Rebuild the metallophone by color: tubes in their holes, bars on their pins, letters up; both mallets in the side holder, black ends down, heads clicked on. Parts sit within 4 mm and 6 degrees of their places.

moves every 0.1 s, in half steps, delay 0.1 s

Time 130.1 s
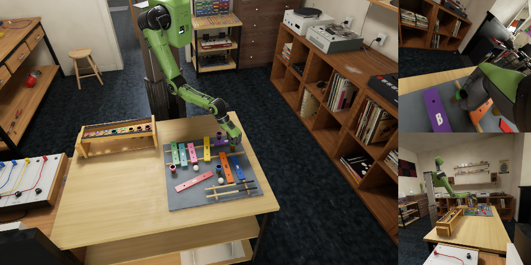C543 R536729477500600500574500433014t515525624i516565625m506544572r490540563e462677540

R490458497500504500500m500500497r500500497
R472444494501510498500m500500497
R448438488501518498500t505541481m500500497r500500497
R428440486503524500500
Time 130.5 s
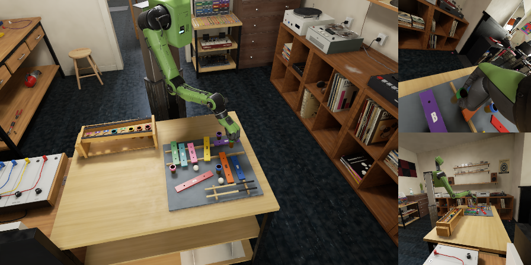C543 R532719475501600500571500429013t516527624i516566625m507544568r490540560e460678540

R417444484504530498500m500500497r500501497
R412444486502532497500
R412444491501532498500m500500497
R409444494500532500500m500501498r500501499
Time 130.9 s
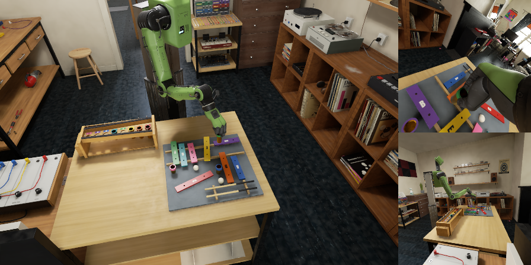C543 R514707473503600502554500416013t516527624i515566625m507544565r490541557e448681538

R408444495500534500500
R410446497500536500500
R416448501500534500500m500501499r500501499
R425454503499530502500
